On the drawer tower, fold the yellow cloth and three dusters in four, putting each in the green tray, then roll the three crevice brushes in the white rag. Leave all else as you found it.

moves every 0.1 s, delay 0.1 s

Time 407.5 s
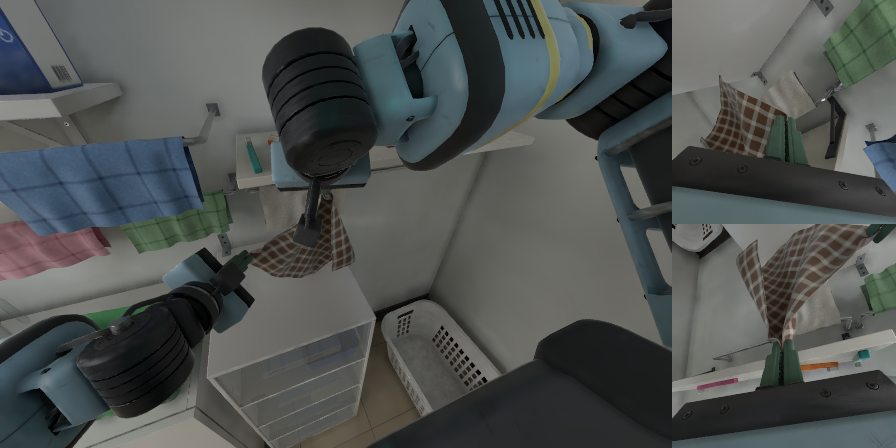C538 R491550334493569572401501488003e570506312 L454579323507532594441425530002e378572247 E480537

R501509501498496500500 L490494498497505511500
R500510501498496500500 L491493498497505511500
R500510501499496500500 L492493498497505511500
R500511501499496500500 L493492498497505512500
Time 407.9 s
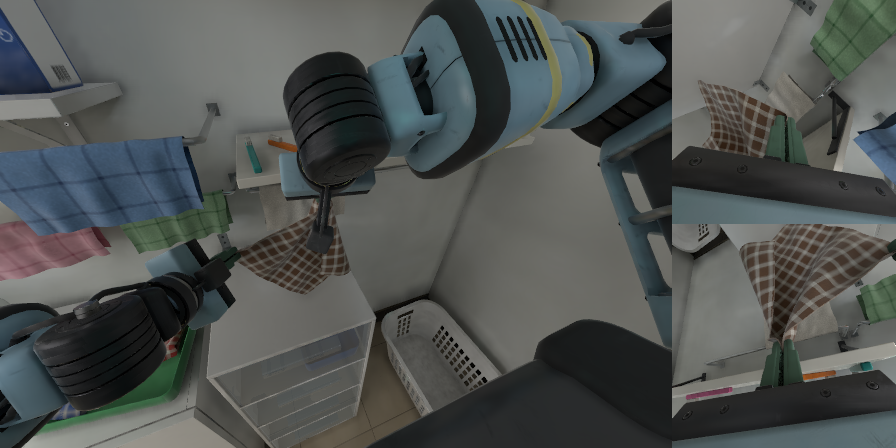C538 R491554334488571570402501482003e573508313 L450577323508537593457417537002e374565244 E480537

R500511501498495500500 L493492498497505512500
R500511501498495500500 L494491498497504511500
R499511501499495500500 L495491497497504511500
R499512501499495500500 L495490497497505512500
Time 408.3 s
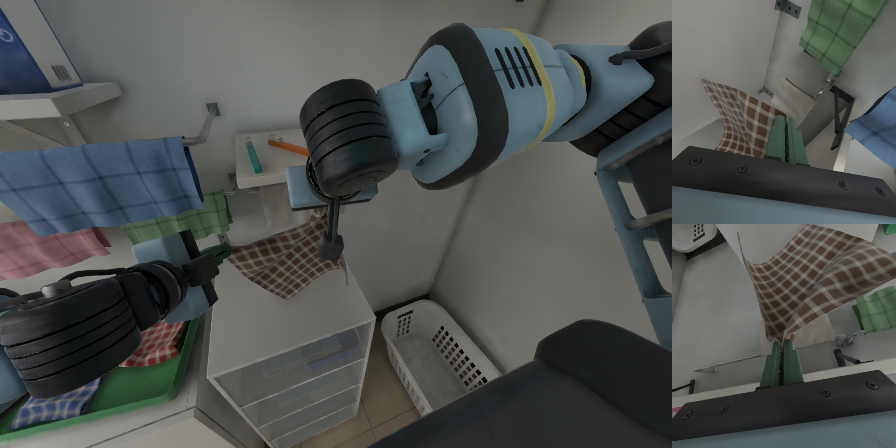C538 R491558334483572567403501475003e575512315 L447573322508543590475413543002e372557242 E480537

R499513501498495500500 L495490497497505512500
R499512501498495500500 L496490497497504510500e499480498
R499511501498496500500 L497491498498503509500
R500509501499497500500 L498492498498503508500
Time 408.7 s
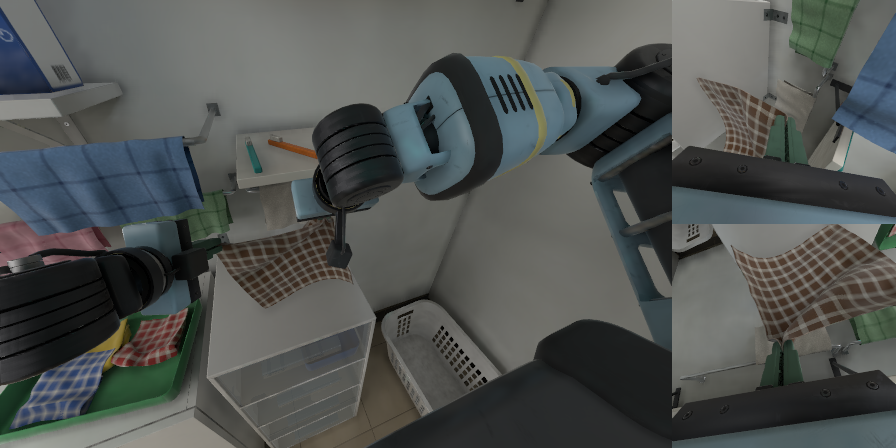C538 R490564335478574564405500468003e577516316 L445569320507548588493413548002e371549242 E480537

R500507501500497500500 L499494498498502506500
L500496499499501503500
R500501500 L500499500
hold
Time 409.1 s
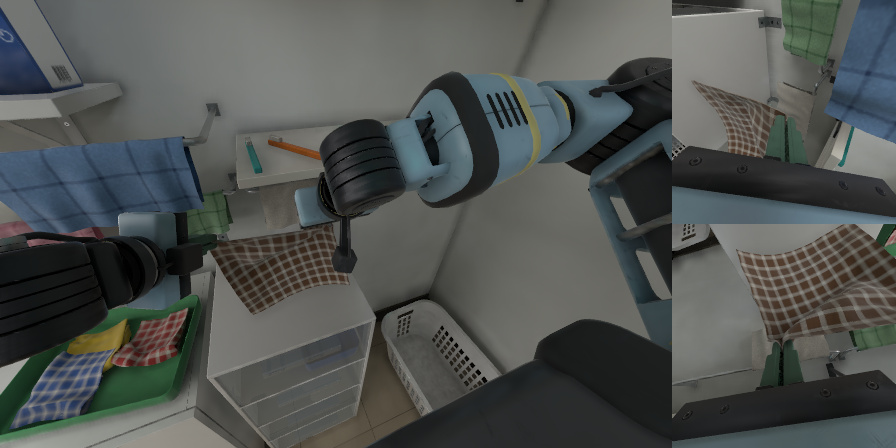C538 R490567335476574563407500464003e579518317 L444567320505550586502414550002e371545242 E480537

hold
hold
hold
E501500
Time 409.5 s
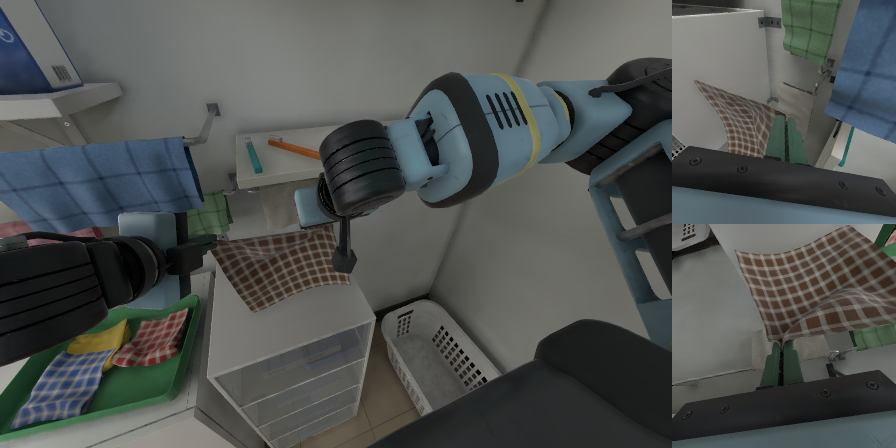C538 R490567335476574563406500465003e579518317 L444567320505550586502414550002e371545242 E480537

E516505
E542512
E568520
E576522
